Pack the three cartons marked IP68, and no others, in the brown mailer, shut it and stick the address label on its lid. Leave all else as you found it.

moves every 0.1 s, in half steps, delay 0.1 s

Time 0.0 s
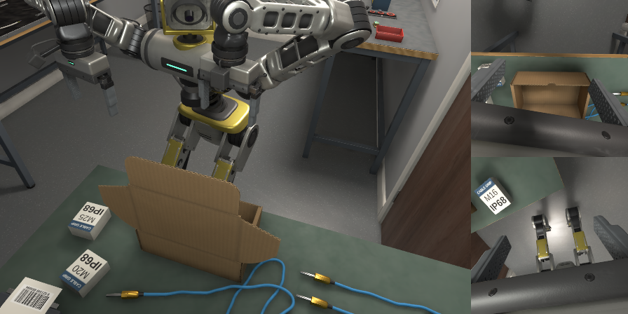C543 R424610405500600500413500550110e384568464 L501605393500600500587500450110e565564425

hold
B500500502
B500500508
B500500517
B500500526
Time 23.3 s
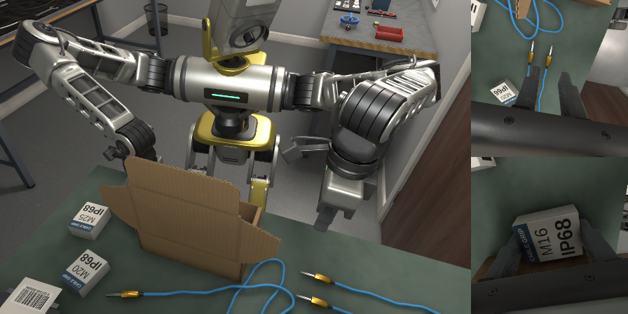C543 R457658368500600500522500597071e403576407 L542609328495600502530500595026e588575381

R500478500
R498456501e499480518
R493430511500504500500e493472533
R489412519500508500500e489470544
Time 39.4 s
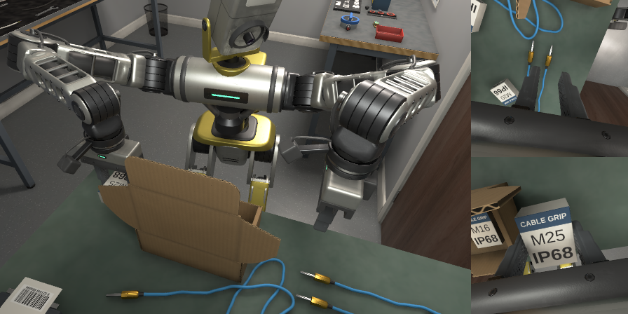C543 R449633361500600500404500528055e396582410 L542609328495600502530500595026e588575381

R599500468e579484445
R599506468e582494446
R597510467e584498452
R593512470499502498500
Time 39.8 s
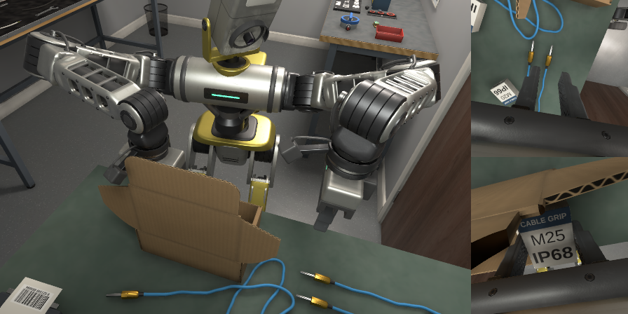C543 R470632354500600501404500529055e413578398 L542609328495600502530500595026e588575381

R577510478
R556506487
R529504492
hold
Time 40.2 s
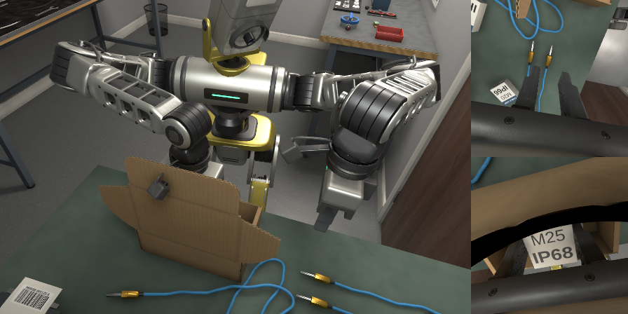C543 R488634349500600501405500530055e429579390 L542609328495600502530500595026e588575381

hold
hold
hold
R500518500
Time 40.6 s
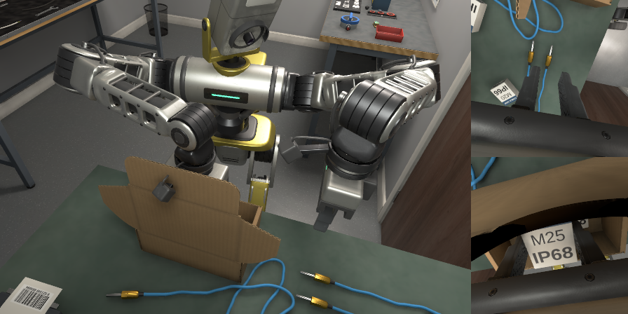C543 R488634349500600500405500530055e429579390 L542609328495600502530500595026e588575381

R498538501
R497552500
R499556498
R500548500
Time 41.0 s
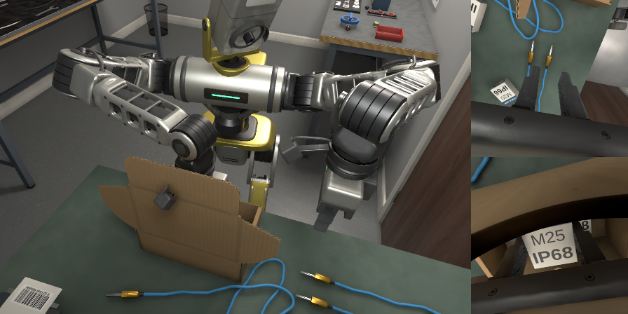C543 R488641349500600500405500530055e428582389 L542609328495600502530500595026e588575381

R501534502500500500511
R500518500e504500499
Re504494502
R500498500
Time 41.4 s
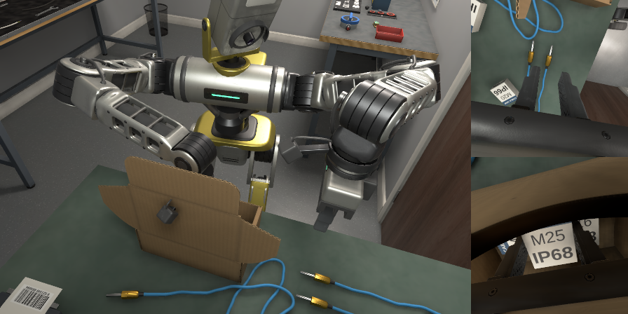C543 R488649349500600500405500530055e428584388 L542609328495600502530500595026e588575381

hold
hold
R500500500
hold
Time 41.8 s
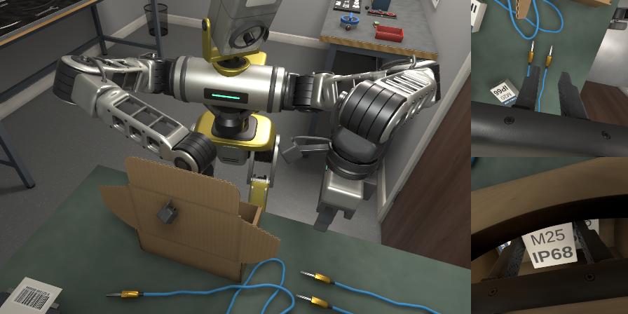C543 R488649349500600500405500530066e428584388 L542609328495600502530500595026e588575381

R500496500 L497500500
R500476500 L485496497
R500452500 L467492493
R495428504500508500500 L447484488
R489418509501516502497 L434480483
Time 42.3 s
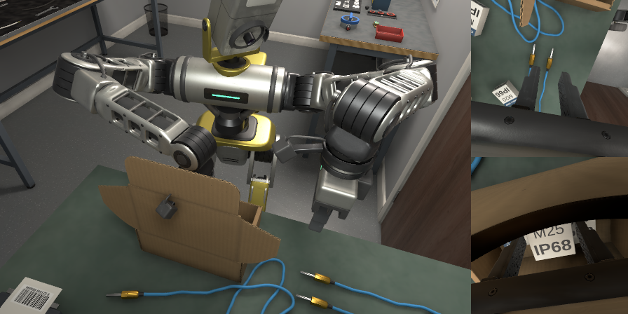C543 R488644349501600500405500530066e428582389 L539608327495600502530500595026e585574380

R484428515501526502500 L427484481
R481446518502534499497 L428492483
R475456517502538499500 L442504487
R471458518500538500497 L460512491
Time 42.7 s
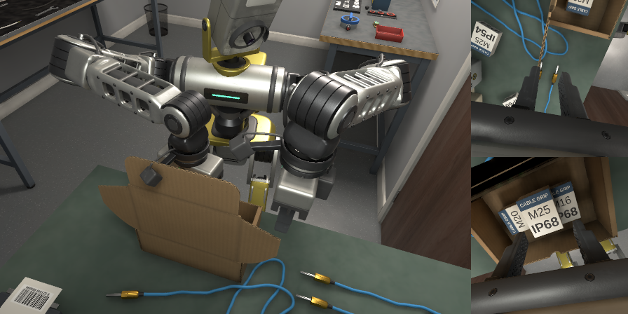C543 R485629352501600501412500547060e426575394 L523605324495600502530499595026e569573376

R469460519501536502500e478472530 L481510495
R468462518502536499497e478474530 L493502498
R465464517502536499500
R461466515502538499497 L500500500
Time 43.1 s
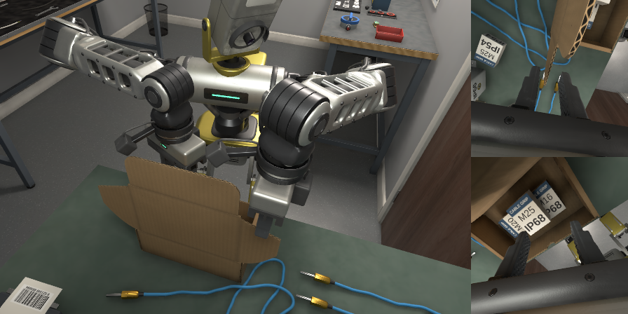C543 R478620356501600501429500570054e421570400 L518607323495600502530500595026e565574374

R460468511502538499500
R459470509502536499497
R456470509500536500500
R455472507500538500497
